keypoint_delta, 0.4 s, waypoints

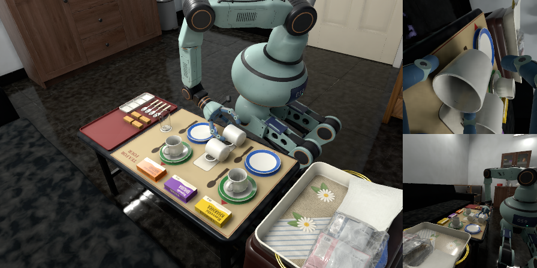R 64 757 982, 62 41 -66, -35 -61 -71, 88, tips 0 -52 146, 45 26 146, -45 26 146. Base. Camera 1240, -5 62 79, 100 8 0

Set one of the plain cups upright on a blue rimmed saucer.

R500500500493489485507514514t500512500i489494500m511494500 B500500500
